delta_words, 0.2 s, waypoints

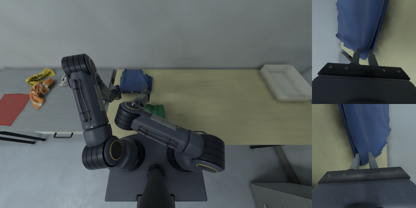R -101 749 538, -12 67 73, 12 -72 68, 26. L -304 748 536, 9 68 73, 11 72 -68, 23. Base. Head 0 62. Camera 813, 0 88 47, 100 0 0

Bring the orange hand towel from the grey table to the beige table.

R up 10 near 10 tipaway 0 L up 10 near 15 tipaway 1 open 3 B500500500 E500497
